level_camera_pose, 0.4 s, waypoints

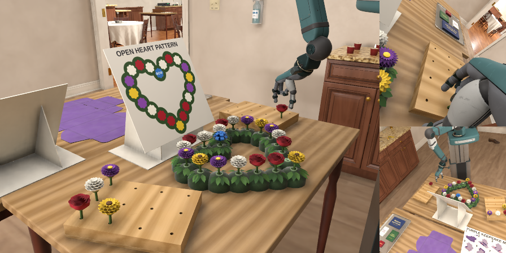R 337 367 1128, -1 100 0, -46 0 89, 42, tips 15 8 124, 15 86 126, 6 43 74. Camera 506, 0 38 93, 100 1 0
R584592532499600500454500589042t500500500i500500500m500500500

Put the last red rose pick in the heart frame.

R592595559500600500469500595042i500501500m500500499
